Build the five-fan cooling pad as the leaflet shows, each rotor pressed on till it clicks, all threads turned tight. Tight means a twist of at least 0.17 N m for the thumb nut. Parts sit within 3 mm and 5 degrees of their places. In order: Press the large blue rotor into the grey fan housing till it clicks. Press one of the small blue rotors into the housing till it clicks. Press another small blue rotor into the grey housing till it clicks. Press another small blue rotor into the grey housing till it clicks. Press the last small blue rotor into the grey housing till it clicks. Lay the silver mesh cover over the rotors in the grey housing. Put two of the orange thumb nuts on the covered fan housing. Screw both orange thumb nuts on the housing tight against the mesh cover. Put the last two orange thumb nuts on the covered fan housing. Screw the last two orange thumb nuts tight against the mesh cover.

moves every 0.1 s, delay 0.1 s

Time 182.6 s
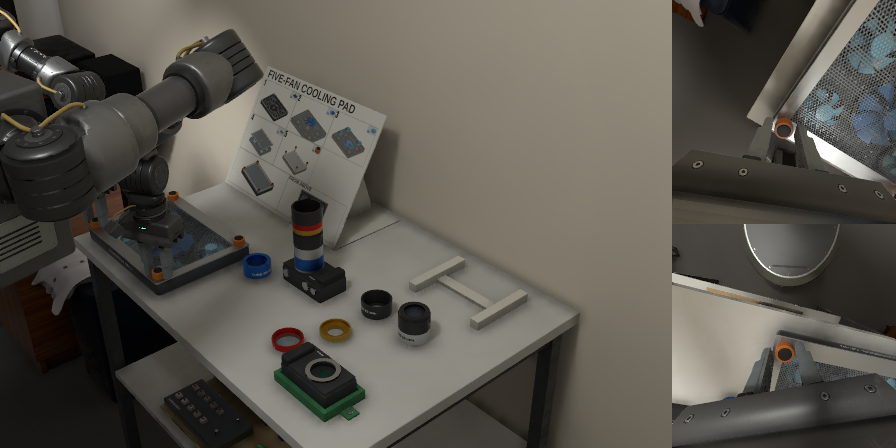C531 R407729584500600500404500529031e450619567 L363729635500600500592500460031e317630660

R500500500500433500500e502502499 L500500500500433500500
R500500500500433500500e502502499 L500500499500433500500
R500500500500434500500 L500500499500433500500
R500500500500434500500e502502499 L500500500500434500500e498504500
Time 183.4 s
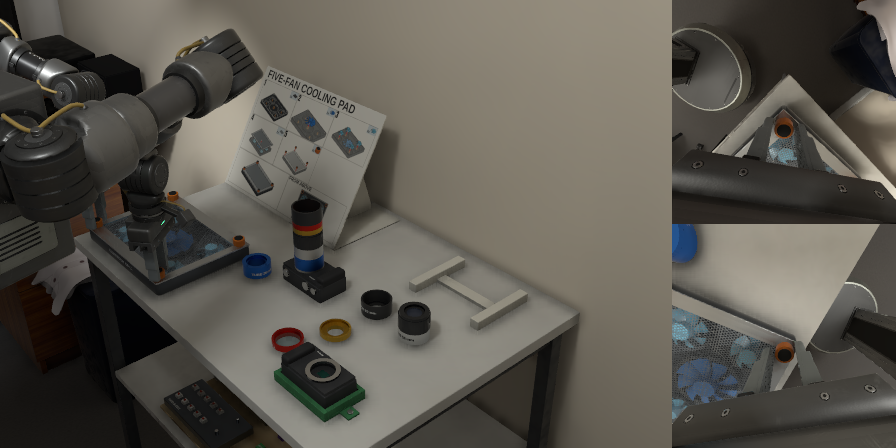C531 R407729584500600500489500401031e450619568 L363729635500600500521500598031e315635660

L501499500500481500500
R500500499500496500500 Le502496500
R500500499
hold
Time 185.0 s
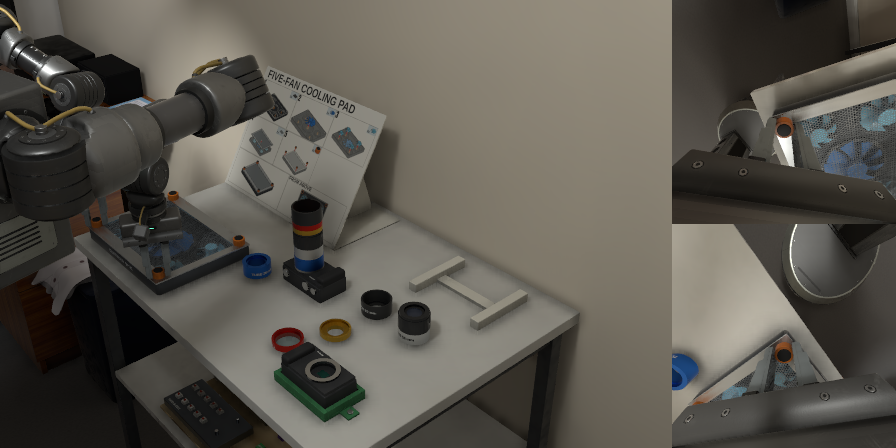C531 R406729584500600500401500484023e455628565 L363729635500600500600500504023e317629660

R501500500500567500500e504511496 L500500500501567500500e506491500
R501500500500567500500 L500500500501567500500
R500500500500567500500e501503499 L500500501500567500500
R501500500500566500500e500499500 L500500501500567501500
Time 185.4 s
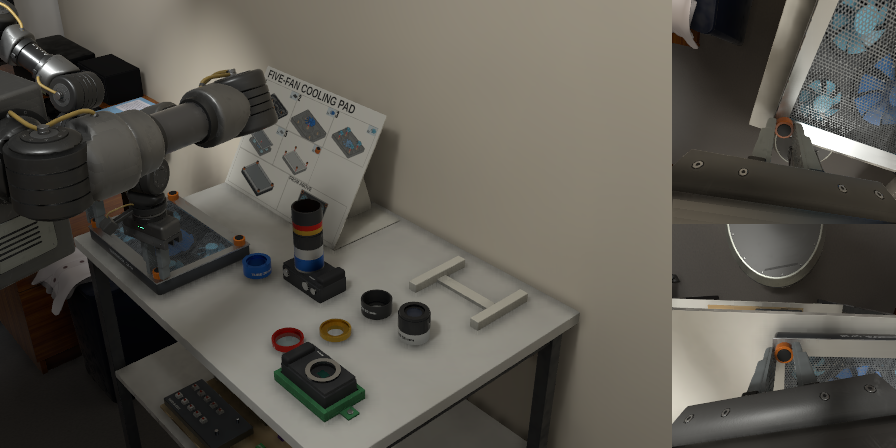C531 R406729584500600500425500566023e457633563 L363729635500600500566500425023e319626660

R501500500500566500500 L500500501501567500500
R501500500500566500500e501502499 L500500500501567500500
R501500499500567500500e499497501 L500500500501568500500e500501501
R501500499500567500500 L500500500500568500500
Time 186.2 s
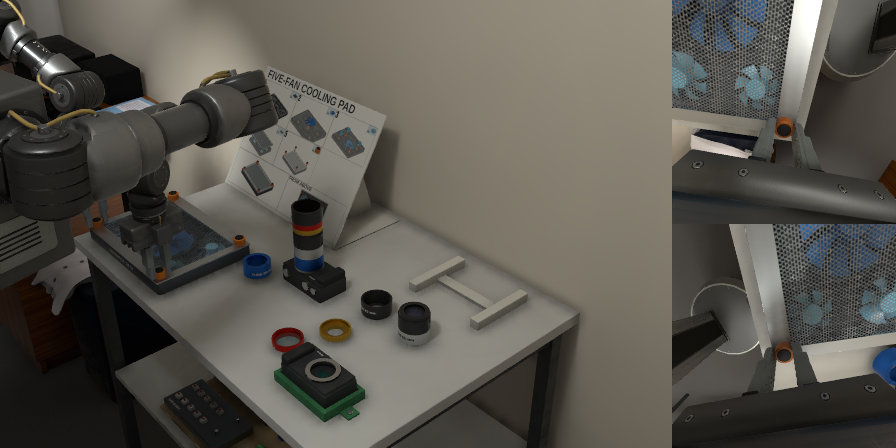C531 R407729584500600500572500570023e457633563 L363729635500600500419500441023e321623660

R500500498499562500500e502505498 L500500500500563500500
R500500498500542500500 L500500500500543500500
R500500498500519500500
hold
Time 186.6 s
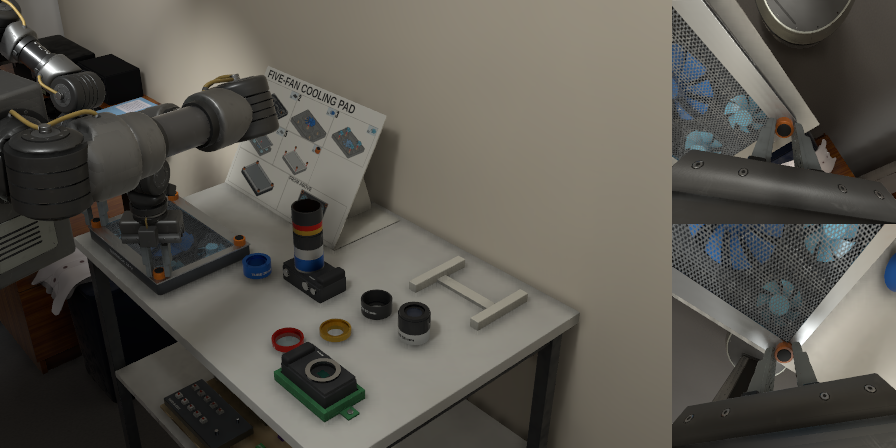C531 R407729584500600501600500497023e458635562 L364729635500600500402500519023e321624660

R500500498499500500500
hold
hold
R500500500500500500500
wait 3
R500500499499494500510 L500500500500496500510
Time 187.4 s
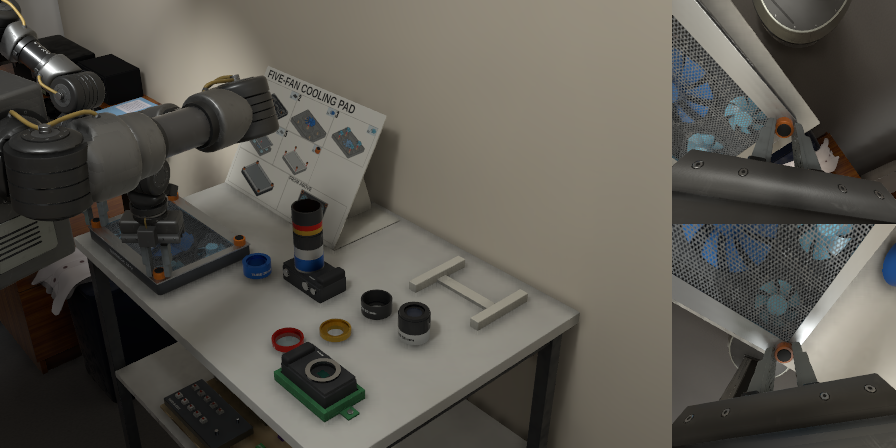C531 R407729584500600501600500495023e458635562 L364729635500600500402500519023e321623660

R500500498499487500507 L499500500500488500507
R499500498500468500500 L499500500500468500500
R499499499500449500500 L500500500500449500500
R499499500500436500500e495487505 L500500500500436500500
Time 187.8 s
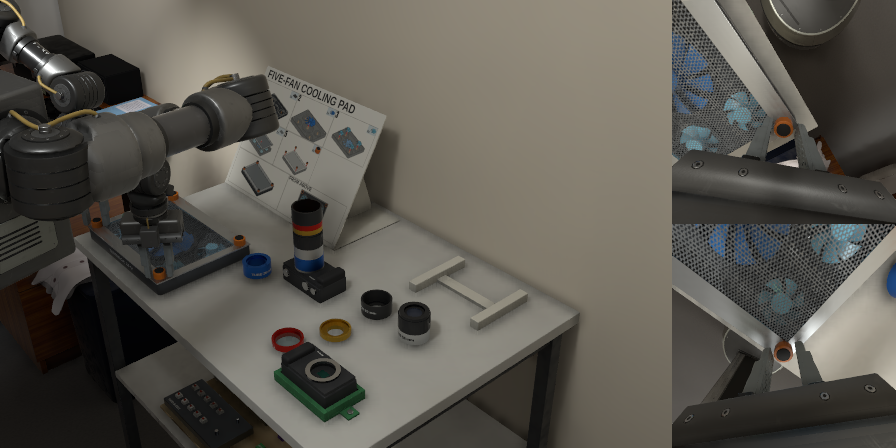C531 R407729584500600500599500513030e457635562 L363729635500600500400500502031e320624660

R500500500500434500500 L500500500501434500500
R500500500500434500500 L500500500501433500500e497505501
R500500500500434500500 L500500500500433500500
R500499500500434500500e494485505 L500499499500433500500
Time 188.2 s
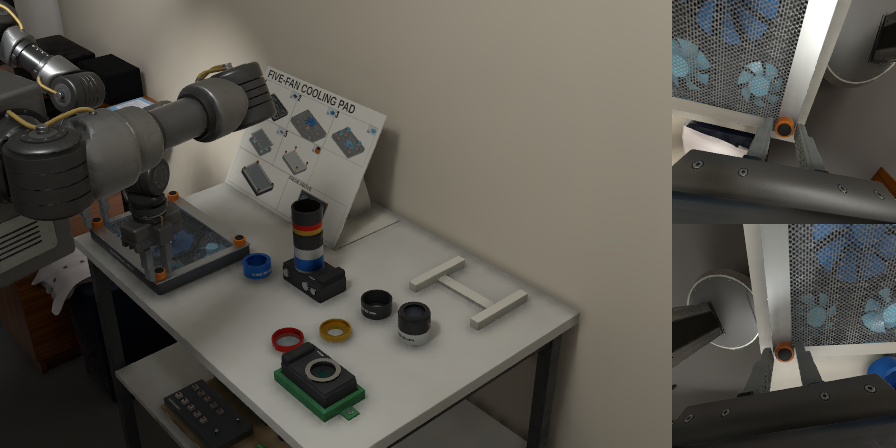C531 R407729584500600500555500583030e456630564 L363729635500600500433500426030e319627660

R500499500500433500500 L500499499500432500500
R500500500500433500500 L500500500501433500500
R500501499500434500500e494488504 L500501500500433500500e497507500
R500500500500434500500 L500500500500433500500
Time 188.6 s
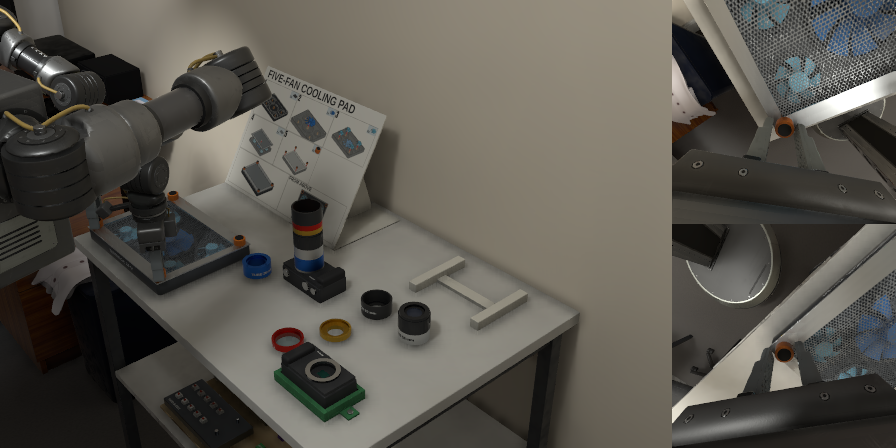C531 R407729584500600500482500598030e454625566 L363728635500600500505500400030e317630660

R500499500500434500500e491486505 L500499500500433500500
R500499500500434500500 L500500500500433500500
R500500500500434500500e498496501 L500500500500433500500e497505500
R500500500500433500500 L500500500500432500500
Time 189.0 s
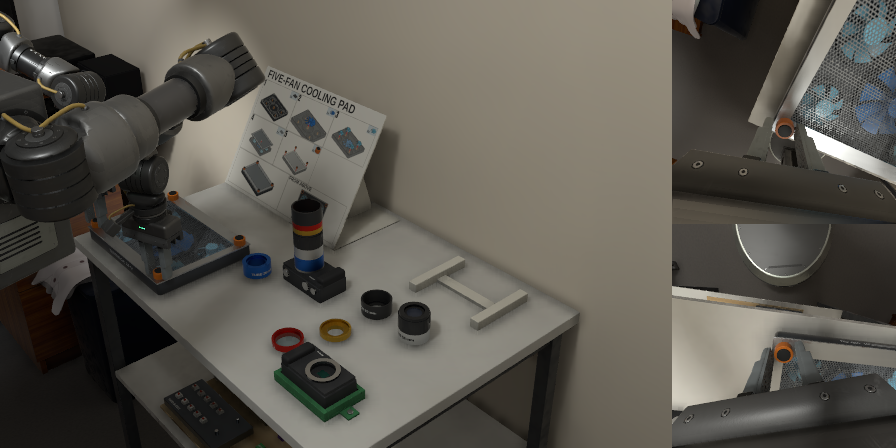C531 R407729584500600500408500539030e451620567 L363729635500600500586500449030e316632660

R500500500500434501500e501502499 L500500500501434500500
R500500500500434500500e500500500 L500500499500434500500
R500500499500434500500 L500500499500433500500
R500499500500434500500e500500500 L500499500500433500500e503494500
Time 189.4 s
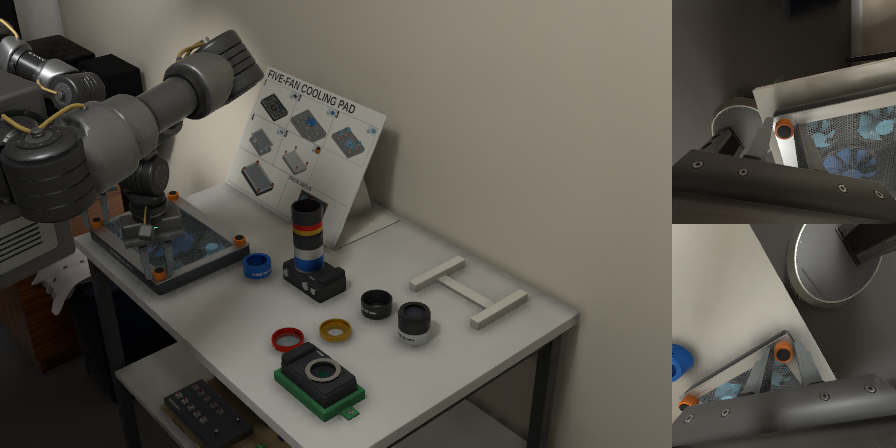C531 R407729584500600500411500454030e451620567 L363729635500600500594500535030e314635660

R500500500500433500500 L500500500500433500500
R500500500500434500500e503504499 L501500500500433500500e503496500
R500500500500438500500 L501500499500437500500
R500500500500458500500e502502499 L500500500500457500500
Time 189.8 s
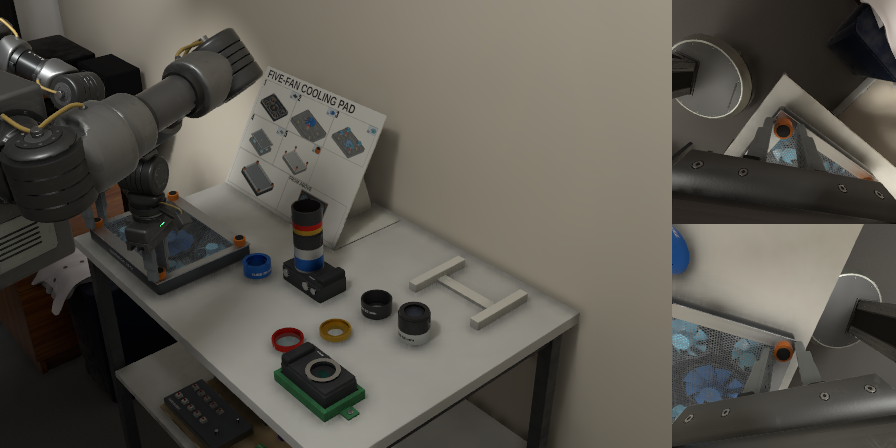C531 R407729584500600500479500402030e450619567 L363729635500600500532500595030e315634660

R500500500500480500500
L499500500500496500500
hold
hold
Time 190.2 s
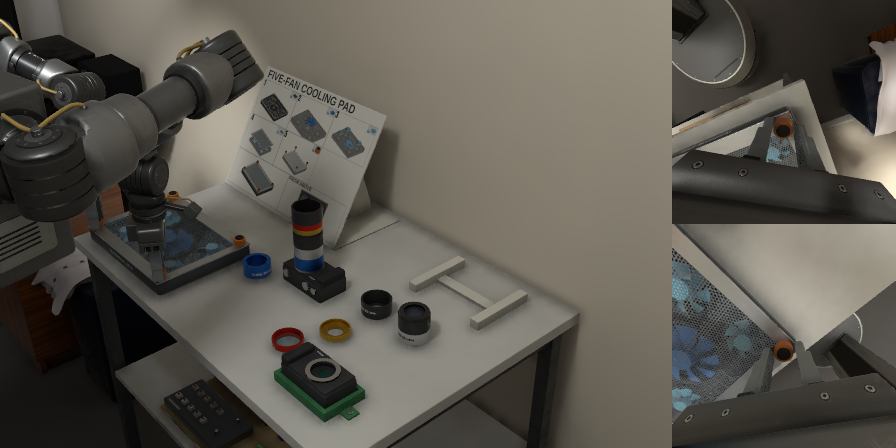C531 R407729584500600500517500401030e451620567 L363729635500600500494500600030e315635660

R500500500500505500469 L500500500500505500470
R500500500500513500500 L500500500500512500500
R500500500500532500500 L500500500500532500500
R500500500500551500500 L500499500500551500500
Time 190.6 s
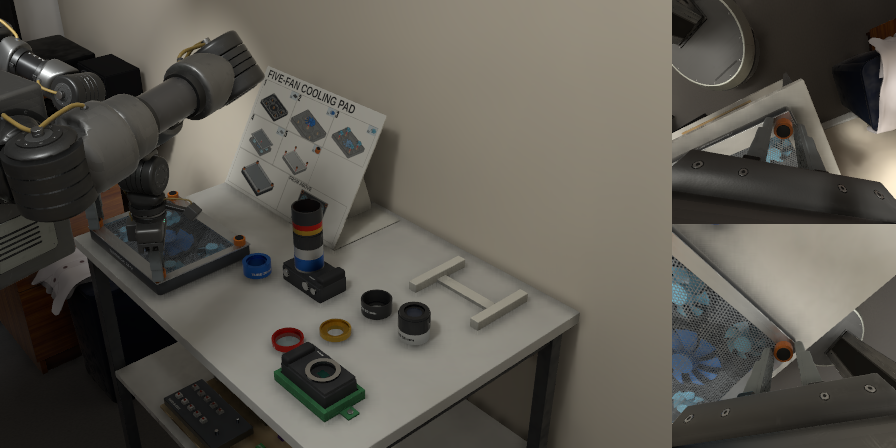C531 R407729584500600500510500400024e451620567 L363729635500600500501500600030e315635660

R500500500500563500500 L500499500500564500500e504492500
R500500499500566500500 L500499500500566500500
R500500499500567500500 L500499500500567500500
R500500499500567500500e504511497 L500499500500567500500
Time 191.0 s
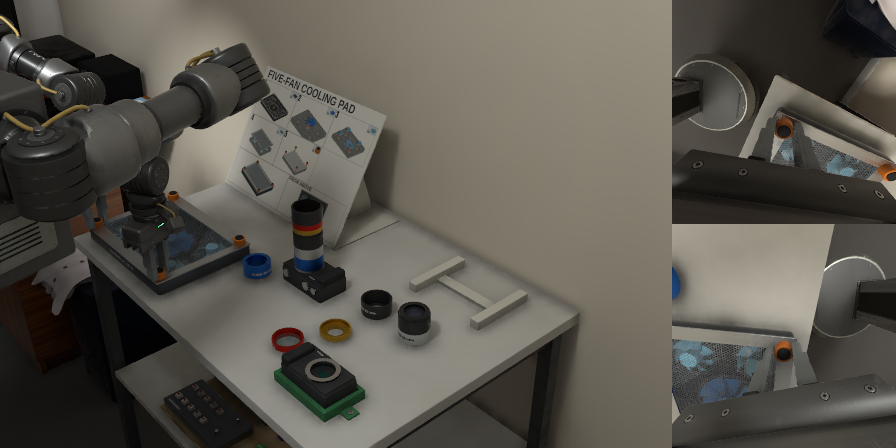C531 R407729584500600500440500420023e454625566 L363729635500600500568500573024e315633660

R500500499500567500500 L500499500500568500500e506492499
R500500499500566500500 L500499500500567500500
R500500499500567500500 L500499500500568500500
R500500499500567500500 L500499500500567500500
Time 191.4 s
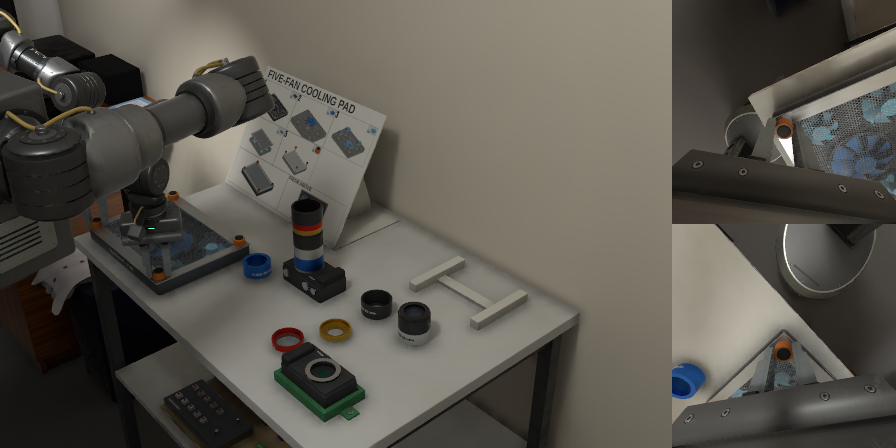C531 R407729584500600500400500495023e456629564 L364729635500600500600500493024e317630660

R500500499500567500500 L499499500500567500500e504490500
R500500499500567500500e502505498 L499499500500567500500
R500500499500566500500e500499500 L499499500500567500500
R500500499500566500500 L499499500500567500500
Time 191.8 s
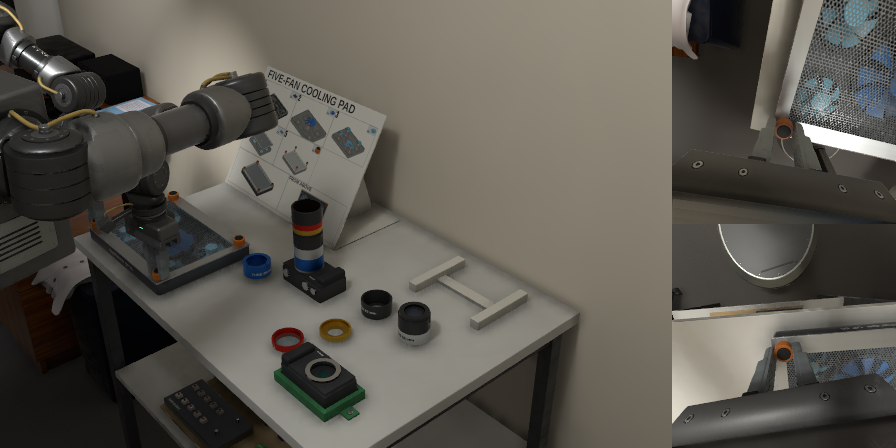C531 R407729584500600500433500575023e457634563 L364729635500600500557500418024e319627660

R500500500500566500500e499498501 L499499500500567500500
R501500500500567500500e501497500 L500499500500567500500
R501500500500567500500 L500499500500568500500
R501500500500567500500e500499500 L500499500500567500500
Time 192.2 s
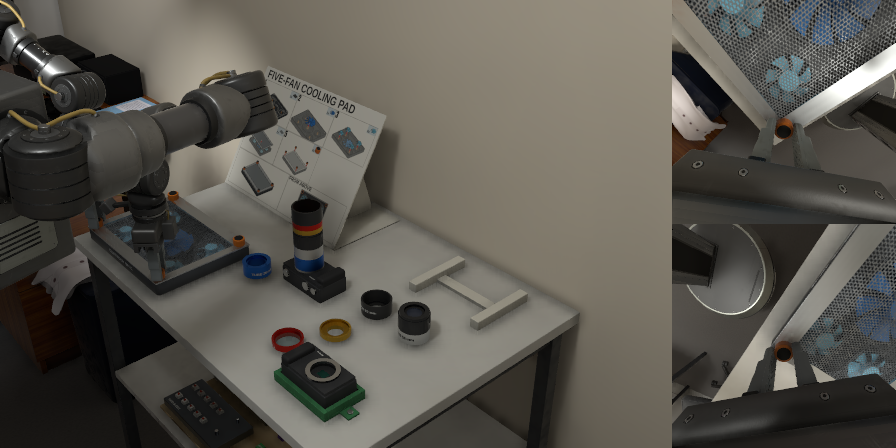C531 R407729584500600500514500599023e457633563 L364729635500600500473500404024e320625660

R501500500500567500500e500498500 L500499500500567500500e499501501
R501500500500566500500 L499499500500567500500
R501500500500567500500e501507498 L499500500500568500500
R501500500500563500500e499498501 L499500500500563500500
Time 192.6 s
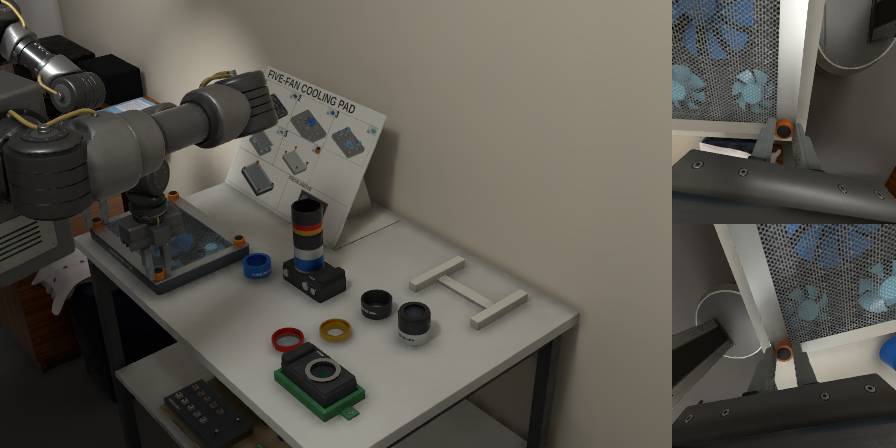C531 R407729584500600500586500552023e457634563 L364729635500600500408500460024e320624660

R501500500500542500500 L500499500500542500500
R501500500500519500500 L500499500500519500500
hold
hold
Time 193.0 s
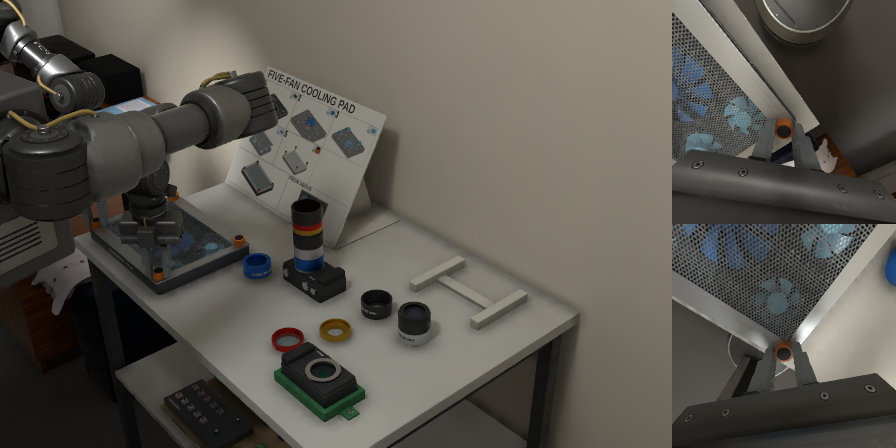C531 R406729584500600500600500496023e457634563 L363729635500600500402500518024e321623660

hold
R501500500500495500510 L500499500500496500510
R501500500500488500507 L500499500500488500507
R500500500500468500500 L500499500500468500500
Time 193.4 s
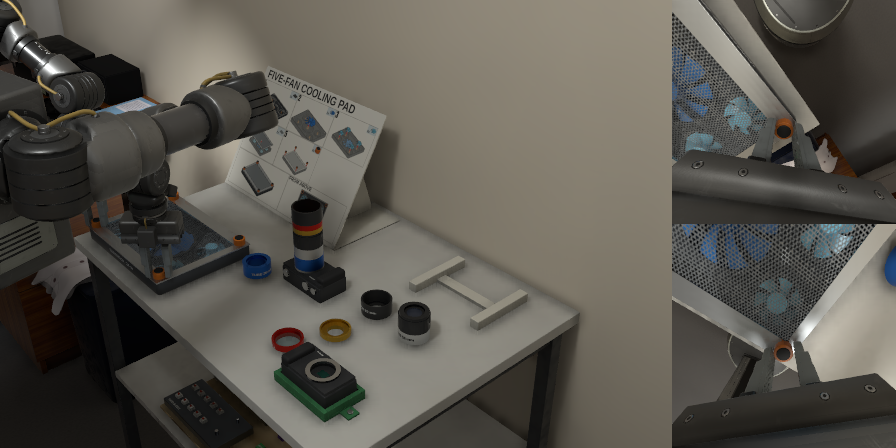C531 R407729584500600500600500498033e457634563 L363729635500600500401500516031e321623660

R499499500500449500500e496489504 L500500499500449500500
R499499500500436500500 L500500500500436500500
R500500500500433500500e493484506 L500500500500433500500
R500500500500433500500 L500500500500433500500
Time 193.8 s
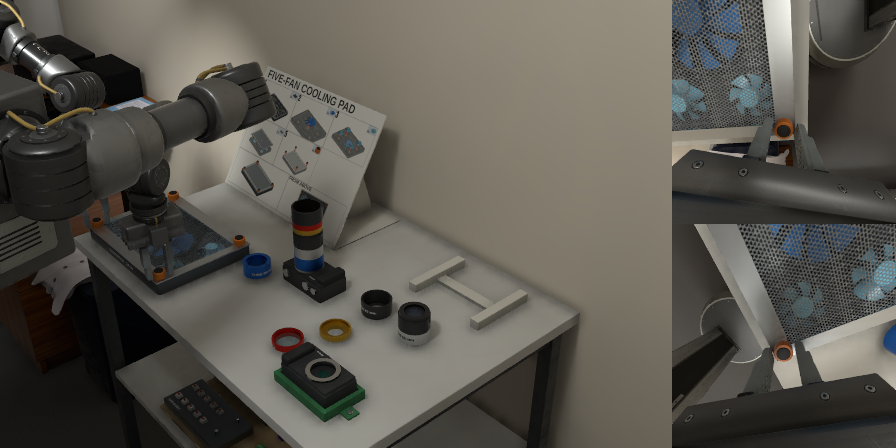C531 R407729584500600500580500560030e456631564 L364729635500600500413500451031e320625660

R500500499500433500500 L500500500500433500500e497507500
R500499499500434500500 L500500500501433500500
R500500499500433500500e492486505 L500500500500433500500
R499499500500433500500 L500500500500433500500
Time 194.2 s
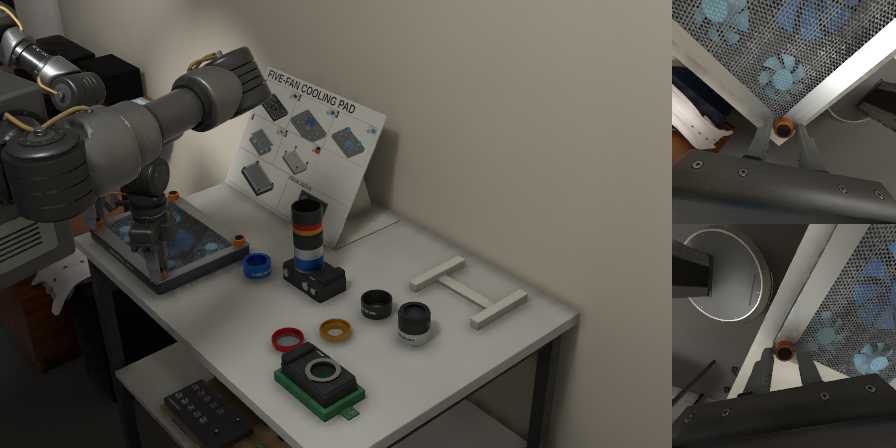C531 R407729584500600500505500600030e454626566 L364729635500600500483500402031e318628660

R499500500500433500500 L500500500500433500500
R500500500500433500500 L500500499500433500500e498506500
R500500500500433500500e499494501 L500499500500433500500
R501500500500434500500 L500499500500433500500
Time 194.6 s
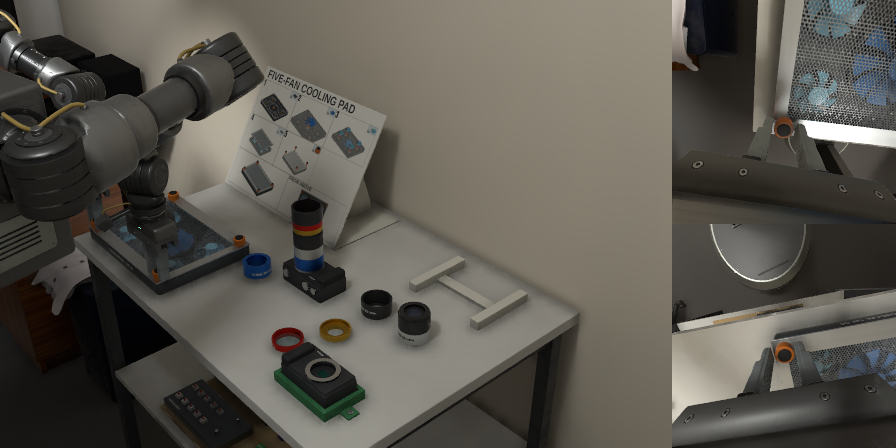C531 R407729584500600500426500567030e451621567 L363729635500600500565500424031e317631660

R500499500500434501500e501502499 L500500500500432500500
R500500500500434500500e502501499 L500501499500433500500
R500500500500433500500 L500500500500433500500
R500500500500433500500e500500500 L500499500500433501500
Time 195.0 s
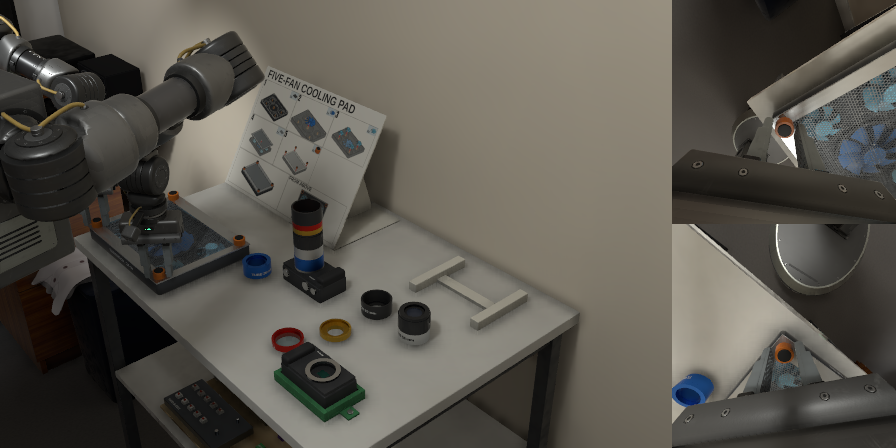C531 R407729584500600500401500486030e451620567 L364729635500600500600500503031e315633660

R500500500500434500500 L500500500500433501500e498506500
R500500499500433500500e501501499 L500500500500433500500e501502499
R500499500500433500500e501501500 L500500500501433500500e504494500
R500500499500434500500 L500500500500433500500
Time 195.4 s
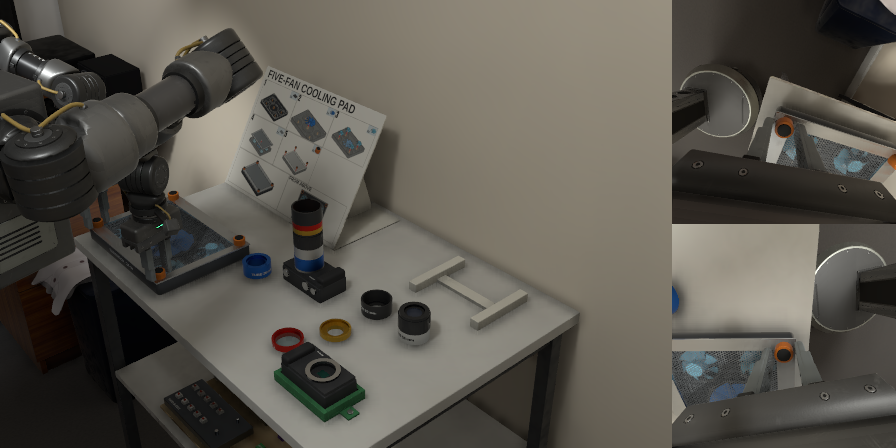C531 R407729584500600500449500414030e450619568 L363729635500600500561500579031e314635660

R500500500500437500500e502503499 L500499500500437500500e500499500
R500500500500457500500 L500500499500458500500
L500500500500481500500
hold
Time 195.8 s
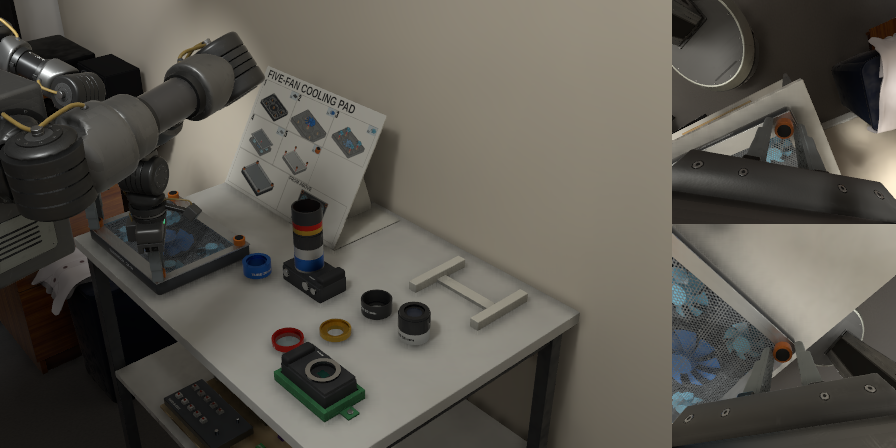C531 R407729584500600500516500401030e451620567 L363729635500600500496500600031e315634660

L500500500
hold
R500500500500502500470 L500500499500503500469
R500500500500506500500 L500500500500507500500
R500500500500521500500 L500500500500521500500
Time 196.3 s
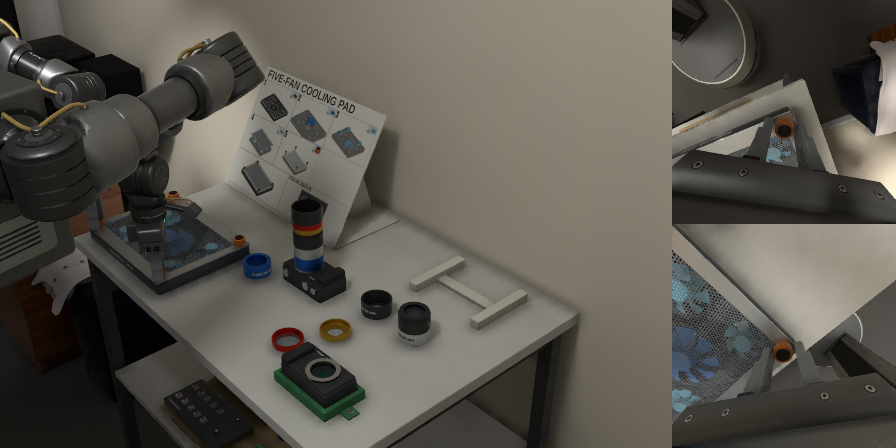C531 R407729584500600500516500401029e451620567 L363729635500600500496500600028e315635660

R500500499500542500500 L500500500500542500500
R500500500500559500500 L500500500500558500500e504493500
R500500500500565500500 L500500500500565500500
R500500500500566500500 L500500500500567500500
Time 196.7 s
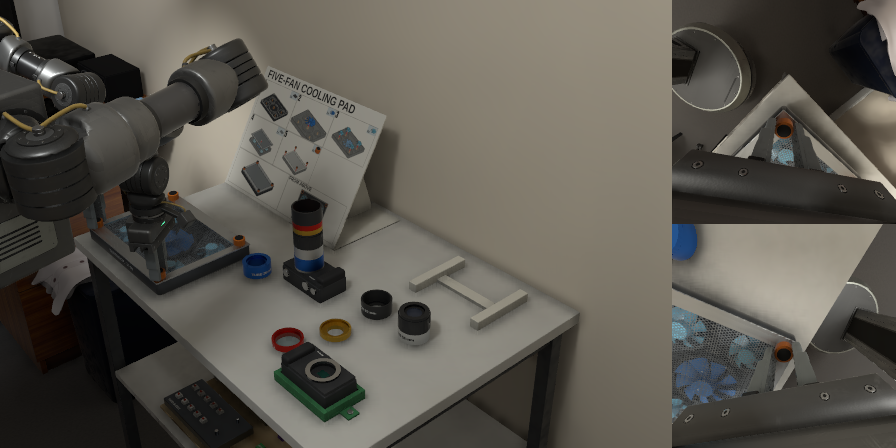C531 R407729584500600500469500405023e453623566 L363729635500600500542500591024e315633660

R500500500500566500500 L500500500500567500500
R500500500500567500500 L500500500500567500500e504492500
R500500500500567500500 L500500500500567500500
R500500500500567500500e504512496 L500500500500567500500
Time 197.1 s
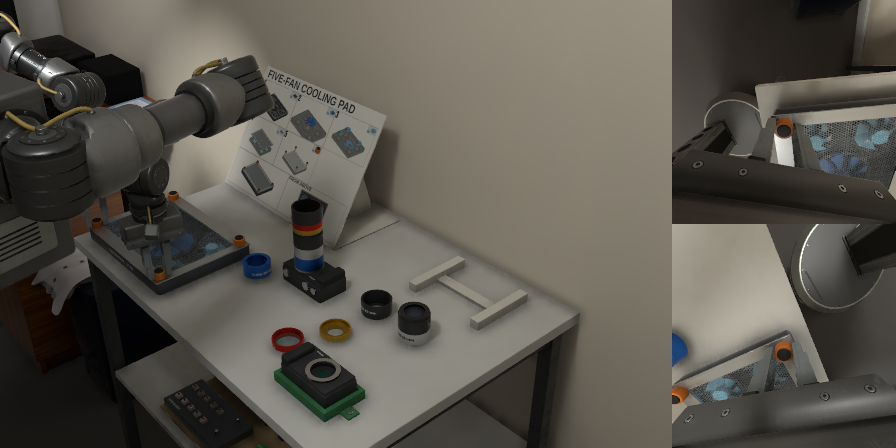C531 R407729584500600500407500463023e455629564 L363729635500600500597500526024e317631660

R500500500500566500500 L500500500500566500500
R500500500500566500500 L500500500500566500500
R500500500500567500500e501502499 L500500500500568500500e505492500
R500500500500567500500e499498501 L500500500500568500500
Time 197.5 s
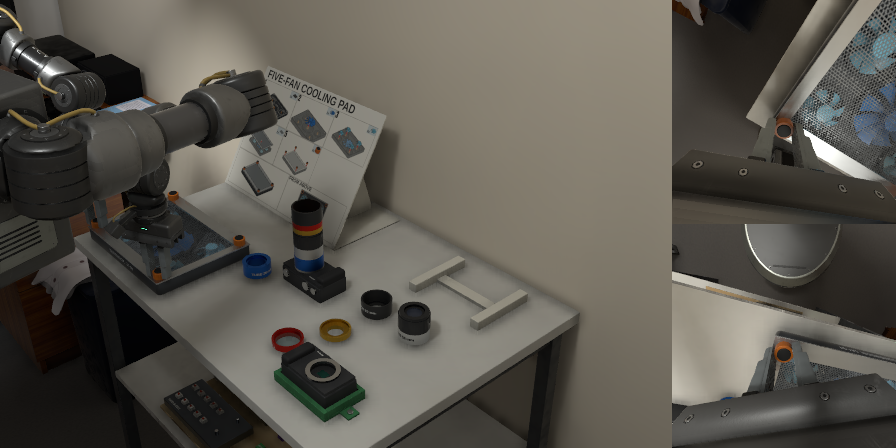C531 R407729584500600500412500548023e457634563 L364729635500600500581500442024e318629660

R500500500500566500500 L500500500500567500500
R500500500500567500500e500500500 L500500500500567500500
R500500500500567500500e499498501 L500500500500567500500
R500500500500567500500 L500500500500567500500
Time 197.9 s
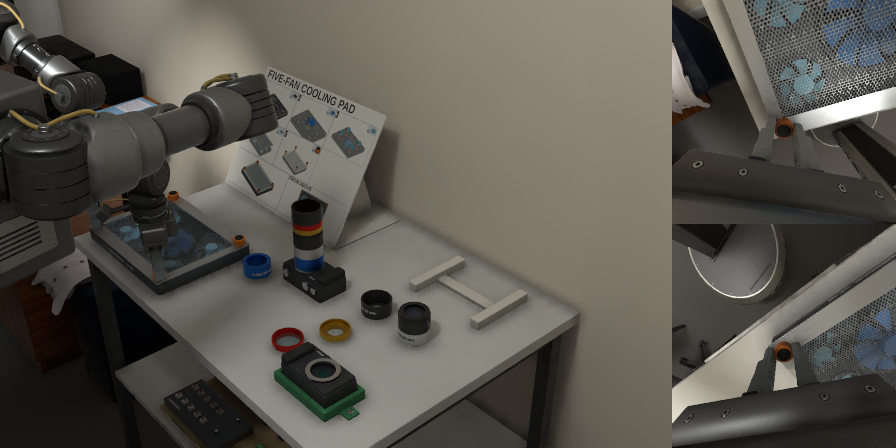C531 R407729584500600500471500596023e457634563 L364729635500600500517500401024e320626660

R500500500500566500500e500499500 L500500500500566500500
R501500500500567500500e500498500 L500500500500567500500e499501501
R501500500500567500500 L500500500500567500500
R501500500500567500500e499498501 L500500500500568500500
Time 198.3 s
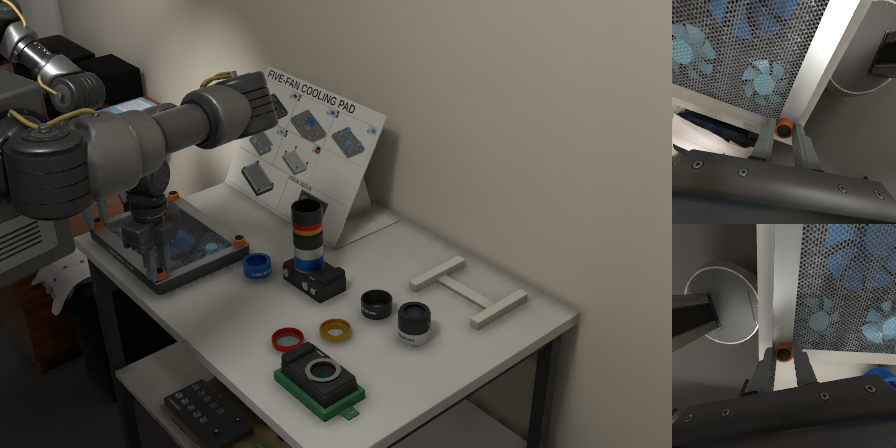C531 R407729584500600500564500577023e457634563 L364729635500600500427500432024e321624660

R501500499500567500500 L500500500500567500500
R500500499500553500500 L500500500500554500500
R500500499500530500500e501502499 L500500500500530500500
R500500499500510500500 L500500500500510500500
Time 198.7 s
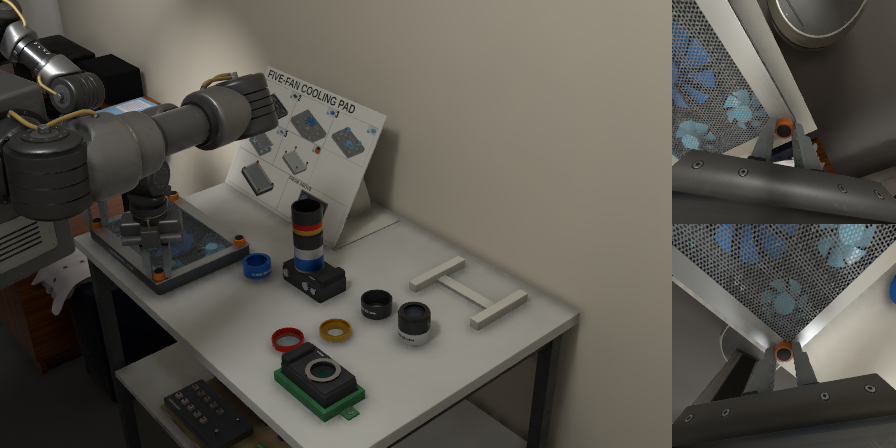C531 R407729584500600500600500504023e457635563 L364729635500600500400500510024e321623660

hold
hold
R500500499500495500510 L500500500500496500510
R500500499500488500507 L500500500500488500507
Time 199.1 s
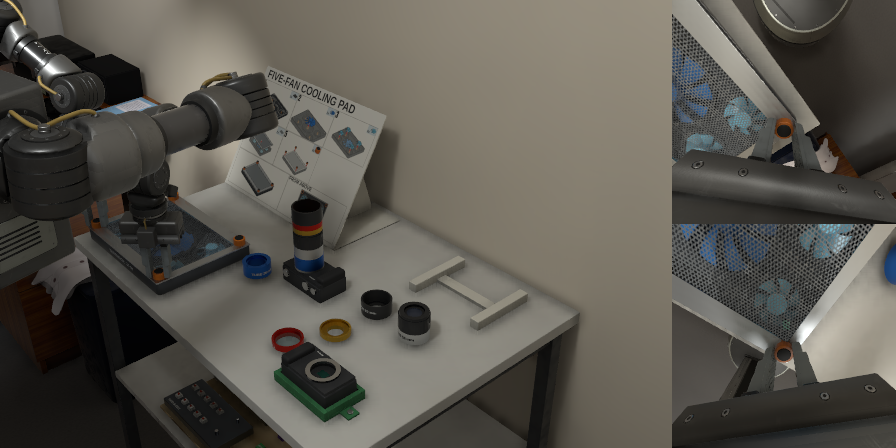C531 R407729584500600500600500494023e457634563 L364729635500600500402500519024e322623660

R500500500500470500500 L500500500500469500500
R500499500500452500500 L500500500500452500500
R500499500500441500500 L500499500500441500500e496505501
R500500500500439500500 L500499500500439500500
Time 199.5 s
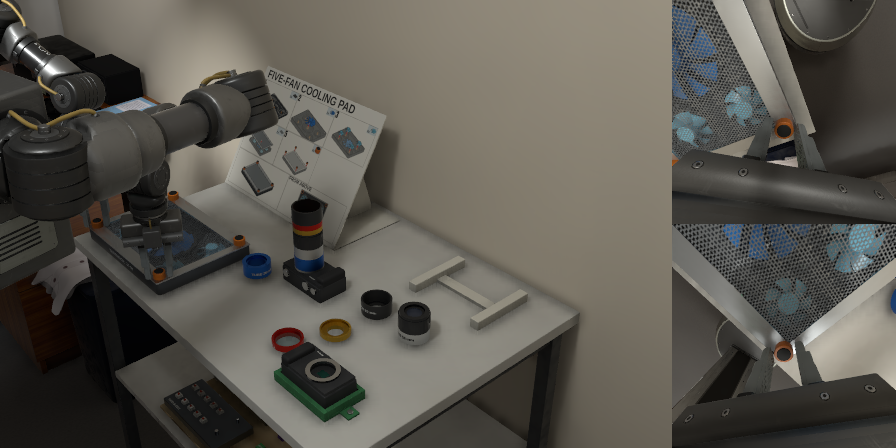C531 R407729584500600500596500529030e457633563 L364729635500600500401500483031e320624660

R500500500500438500500e493486506 L500500500500437500500
R500500500500437500500 L500500500500437500500
R500500500500438500500 L500500500500437500500e498505500
R500499500500437500500 L499499500500437500500
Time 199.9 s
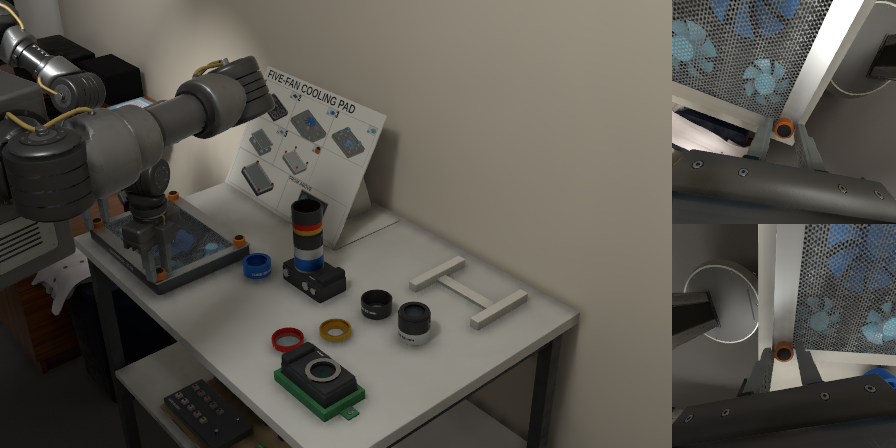C531 R407729584500600500545500589030e455628565 L364729635500600500444500417031e319627660

R500500500500437500500 L500500499500437500500
R500500500500438500500e493485505 L500500499501437500500
R500500500500438500500 L500500500501437500500
R500499500500438500500 L500500500500437500500
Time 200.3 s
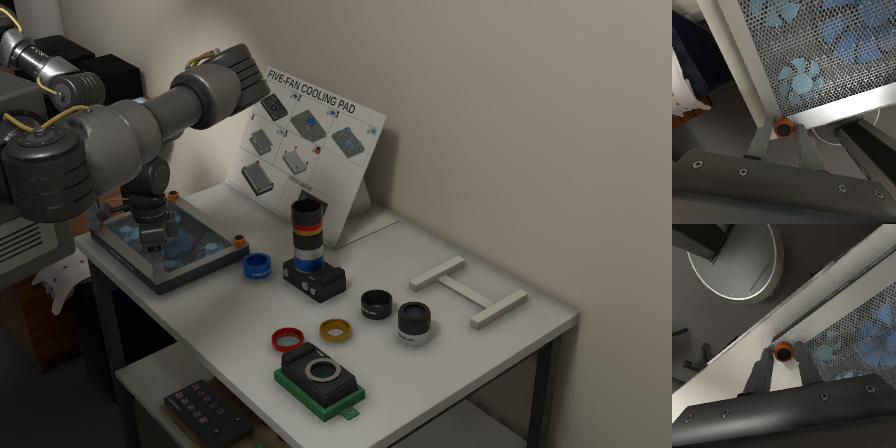C531 R407729584500600500465500594030e453624566 L363729635500600500524500403031e318629660

R500500499500438500500 L499501500500438500500e498505500
R500500499500438500500e500499500 L500500500500438500500
R500500500500437500500 L501500500500437500500
R500500500500438500500e502503499 L501500500500437500500
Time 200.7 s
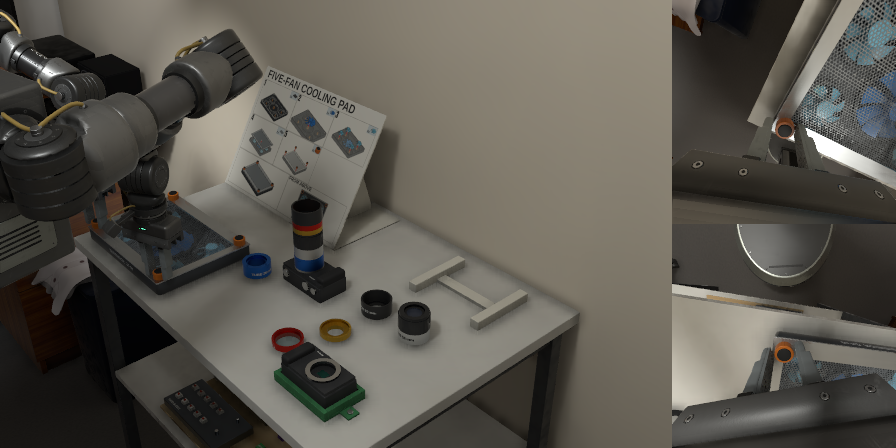C531 R407729584500600500407500538030e450620568 L363729635500600500588500452031e317631660

R500499500500439500500 L500499500500438500500
R500500500500438501500e501501499 L499500500500437500500
R500500500500437500500e502502499 L500500500500437500500
R500500500500437500500 L500500499500437500500
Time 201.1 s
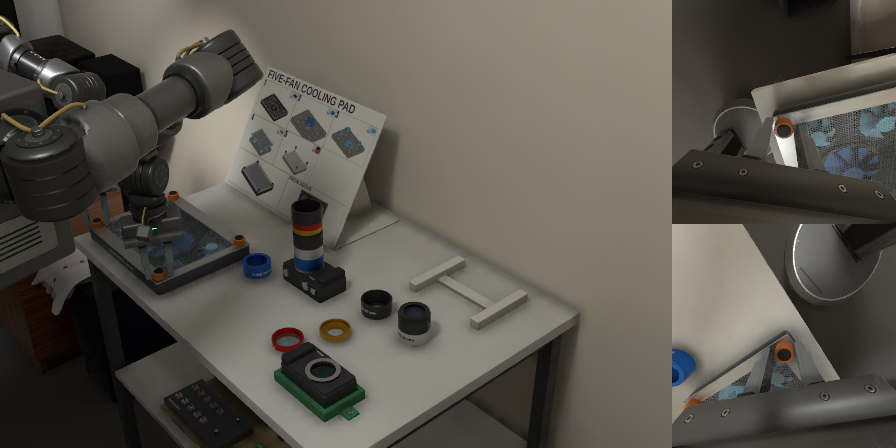C531 R407729584500600500409500459030e450620568 L363729635500600500595500532031e315634660

R500500500500438500500e501501500 L501499499500437500500e499502500
R500500500500438500500e501501499 L500500499500438500500e502496500
R500500499500438500500 L500500500500437500500e504494500
R500499500500438500500e500499500 L500499500500438500500
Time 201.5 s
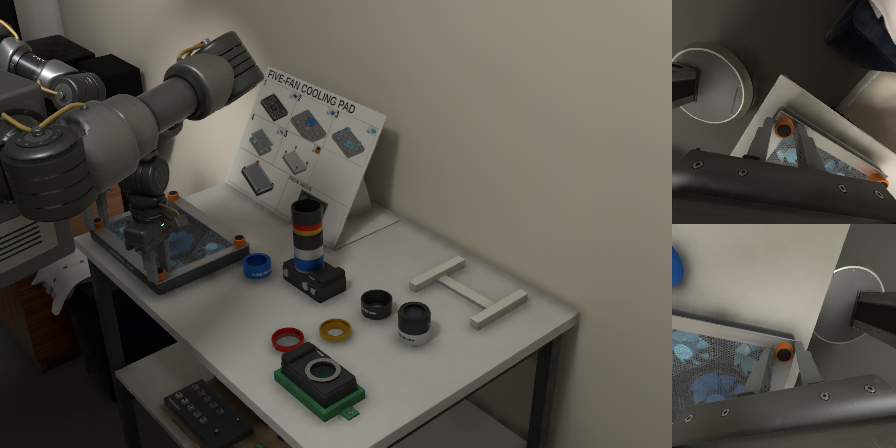C531 R407729584500600500469500405030e451621567 L363729635500600500540500592031e315635660

R500500500500438500500 L500500500500437500500
R500500500500442500500 L500500500500441500500
R500500500500461500500 L500500500500460500500
R500500500499483500500 L500500500500483500500
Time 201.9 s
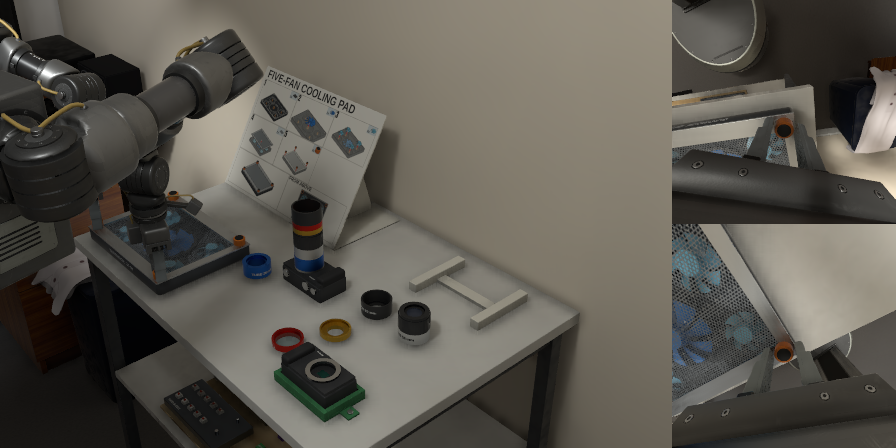C531 R407729584500600500547500412030e450619568 L364729635500600500461500592031e315635660

hold
hold
L500500500500500500500
R500500499501502500469 L500500500500502500469
